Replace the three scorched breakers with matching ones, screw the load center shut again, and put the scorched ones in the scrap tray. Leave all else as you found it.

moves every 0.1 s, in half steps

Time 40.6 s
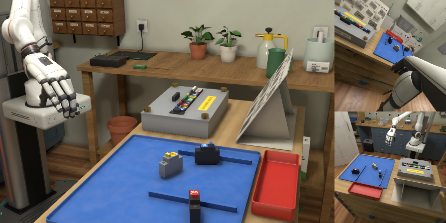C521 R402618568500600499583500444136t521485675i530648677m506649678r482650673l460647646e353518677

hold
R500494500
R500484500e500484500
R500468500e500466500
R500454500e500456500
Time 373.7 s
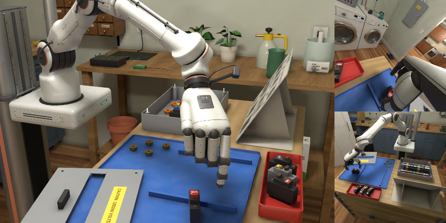C521 R524618456501600497513497401062t521509677i521624678m509562605r486557594l469555585e443526560

R435508482505526503500
R464514491503514503500
R483512499
R493504501500502503500
hold
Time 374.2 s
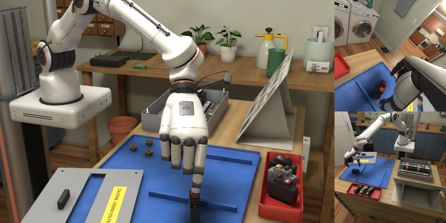C521 R515620453500600500501500400062t521509677i521624678m509562605r486557594l469555585e441525558

hold
hold
R500516500500502500500
R500532497
R500548497500502500500
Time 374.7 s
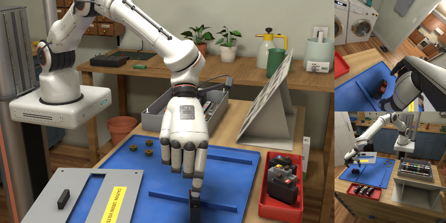C521 R515624452499600500499500400062t521509677i521624678m509562605r486557594l469555585e442528557

R500550497
R499554498
R498548501t500502500i500498500
R497534503t500505500i500495500
R500520503
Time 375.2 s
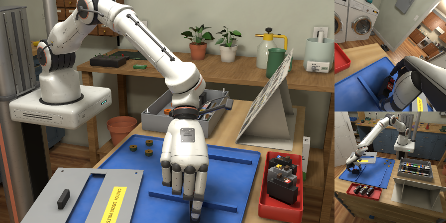C521 R515637452499600500499500400060t521511677i521622678m509562605r486557594l469555585e445533555

R498508501t500504500i500495500
Rt500503500i500496500
Rt500516499i501484499m500500497r500500497l501501497
Rt500503500i500497500m500500501r499500500l501500500
R500498503t500498500i500499500m500500501r500500501
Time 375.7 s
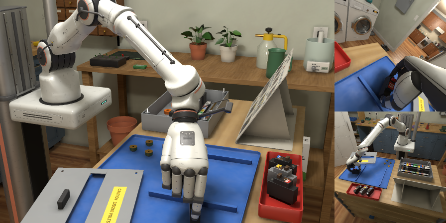C521 R515638452500600500499500400047t521519677i521612678m509562604r486557592l470556583e445533554

Rt501514498i501484498m500500499r500501500l501500500
Rt502532495i503467494m500499495r500500496l500500496
Rt503545490i505457489l501500496
Rm500500495r500500496l501501496
Rt503546489i505456488m500500495r500500496l501501496
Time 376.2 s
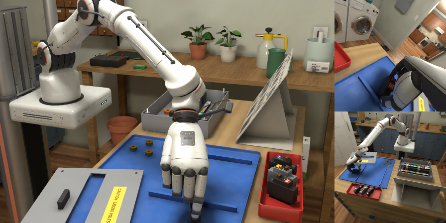C521 R515638452500600500499500400045t521520676i522610678m509561599r486557588l470556580e445533554

Rr500501496
Rt503545489m500500496r500501496l500501497
R497496503t503540491i506461490m500500496r500501496l500501497
R498486501t502537493i505464492m500500496r500501496l500501497
R498472501t502533494i505467493m500501496r499501496l500501497
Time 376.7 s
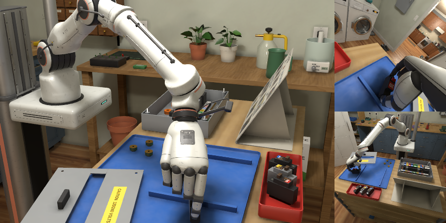C521 R515637452500600500499500400045t521520677i521610678m509561593r486558582l470558574e445533555

R498448501t501531495i503469494
R498436501t501530495i503470494m500502498r499502498l500501498
R498438501t502530495m500502498l500501499
R500456503t502531495i503469494r500502499
R500476503t503534494i504467493r500502499
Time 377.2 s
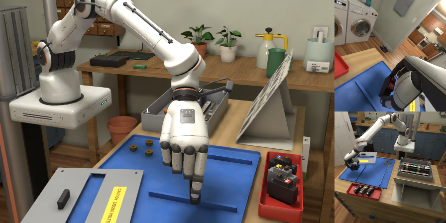C521 R515624452500600500499500400046t521520677i521610678m509564589r486560580l469559572e443528557

Rt502535494i504466493
R498496501500502500500
R498496501t503535493
hold
hold
R500478503
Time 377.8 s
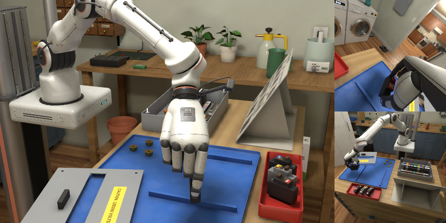C521 R515623452500600500498500400046t521520677i521610678m509564589r486561579l469559572e443528557

R498458507t502536493i504464492
R497446531500510500500
R498452559500522500500
R500468587500530500500
R498488603500536503500
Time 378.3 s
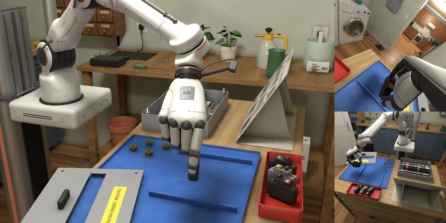C521 R515613463501600500484500401046t521520677i521610678m509564589r486561579l469559572e441520565

R499498611500538503500t502535493i504465492
R499498611501538502500
R498498609503540503500
R498500609503540503500
R497500612503540503500i505466493
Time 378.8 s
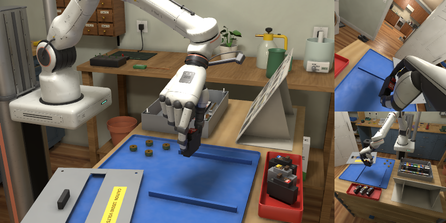C521 R515613492501600499450499414046t521520677i520610678m509564589r486561579l469559572e444515577

R498498609503538503500
R496498610503540503500
R498500609504540502500
R498500609504540502500t502536493i504464492
R498500609504538502500
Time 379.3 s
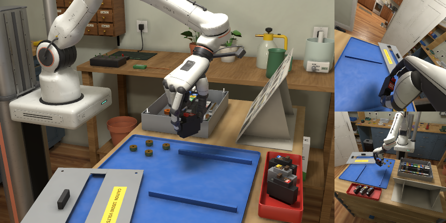C521 R515613518501600498424500435046t521520676i521610678m509564589r486561579l469559572e447514586

R498500609503538503500
R496500608503540503500
R496500608504540502500
R496500608503540500500
R498500609503538500500
